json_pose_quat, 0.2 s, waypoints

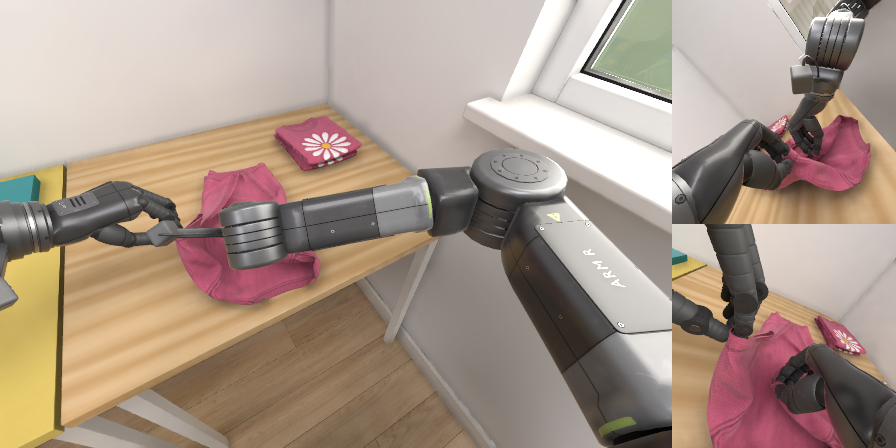R 529 86 49, 13 20 -97, 99 0 14, 0, tips 16 44 122, 21 58 125, 4 54 124, -12 52 122, -27 54 109. L 502 177 129, 27 -38 -89, -51 72 -47, 0, tips 17 -46 121, 22 -59 126, 5 -54 124, -12 -51 122, -27 -53 109. Base. Camera 163 -14 480, 67 -15 -73, -18 -98 3
{"right": {"position": [0.529, 0.086, 0.049], "rotation": [0.024, -0.696, -0.708, -0.121], "gripper": 0.000, "thumb": [0.016, 0.044, 0.122], "index": [0.021, 0.058, 0.125], "middle": [0.004, 0.054, 0.124], "ring": [-0.012, 0.052, 0.122], "little": [-0.027, 0.054, 0.109]}, "left": {"position": [0.502, 0.177, 0.129], "rotation": [0.073, -0.294, 0.925, -0.228], "gripper": 0.000, "thumb": [0.017, -0.046, 0.121], "index": [0.022, -0.059, 0.126], "middle": [0.005, -0.054, 0.124], "ring": [-0.012, -0.051, 0.122], "little": [-0.027, -0.053, 0.109]}, "base": [0.000, 0.000, 0.000]}

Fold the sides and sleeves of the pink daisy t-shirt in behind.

{"right": {"position": [0.527, 0.091, 0.037], "rotation": [0.026, -0.694, -0.709, -0.122], "thumb": [0.018, 0.063, 0.113], "index": [0.020, 0.045, 0.120], "middle": [0.004, 0.050, 0.122], "ring": [-0.012, 0.053, 0.122]}, "left": {"position": [0.502, 0.178, 0.128], "thumb": [0.018, -0.062, 0.113], "index": [0.020, -0.043, 0.120], "middle": [0.005, -0.050, 0.122]}}
